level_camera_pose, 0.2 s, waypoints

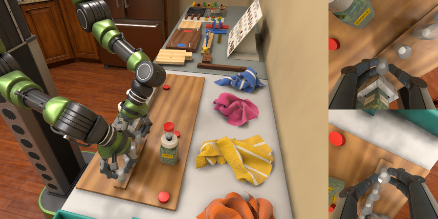R -152 577 424, 0 100 0, -96 0 -26, 18, tips 0 -18 145, 12 17 146, -12 17 146. L -115 577 582, -1 100 0, -86 0 -50, 19, tips 0 18 145, 12 -17 146, -12 -18 146. Base. Camera 650, -2 63 78, 100 3 0
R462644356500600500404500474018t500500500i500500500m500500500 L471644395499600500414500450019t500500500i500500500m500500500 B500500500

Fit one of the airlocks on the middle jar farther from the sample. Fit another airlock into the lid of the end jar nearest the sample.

R462643356500600500404500473003t500519492i500486495m500486495 L471643395500600500414500448003t500481492i500514495m500514495
